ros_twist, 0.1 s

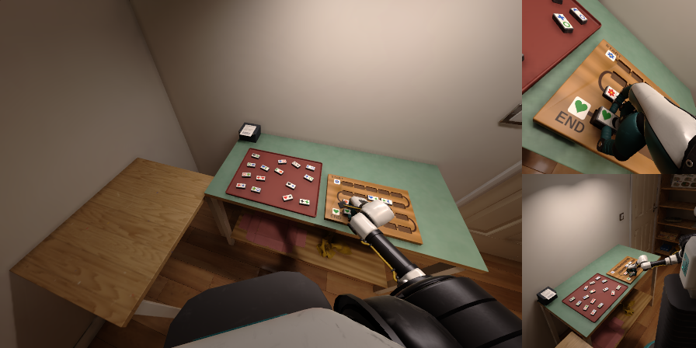R 359 -491 33, 0 1 -100, 87 -49 0, 13, tips 17 27 106, 17 66 108, 6 45 63, -10 42 56, -22 41 51. Base. Camera 67 -23 744, 65 -14 -75, -21 -98 0

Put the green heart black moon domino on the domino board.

twist: {linear: {x: 0.001, y: -0.001, z: -0.027}, angular: {x: 0.00, y: 0.00, z: 0.00}}
gripper: {position: 0.000}
thumb: {thumb_x: 0.000, thumb_y: 0.000, thumb_z: 0.000}
index: {index_x: 0.000, index_y: 0.000, index_z: 0.000}
middle: {middle_x: 0.000, middle_y: 0.000, middle_z: 0.000}
ring: {ring_x: 0.000, ring_y: 0.000, ring_z: 0.000}
little: {little_x: 0.000, little_y: 0.000, little_z: 0.000}
cmd_vel: {linear: {x: 0.000, y: 0.000}, angular: {z: 0.00}}
